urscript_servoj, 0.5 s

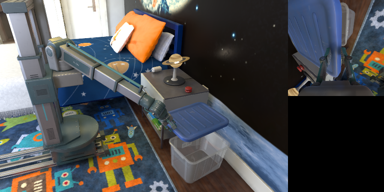R joints 50 72 149 142 35 -61 16, 635 -509 474, 53 15 -83, -82 -13 -55, 28. Torso joints 406. Base. Camera 132 -1419 1275, 28 82 -49, 94 -33 0
servoj([0.8644, 1.2567, 0.149, 0.142, 0.6095, -1.0727, 0.2826])
rq_move(180)
set_torso([0.406])
set_base([0.000, 0.000, 0.0000])

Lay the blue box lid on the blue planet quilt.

servoj([0.9603, 1.2905, 0.102, 0.095, 0.7738, -1.3122, 0.0024])
rq_move(255)
set_base([0.000, 0.000, 0.0001])
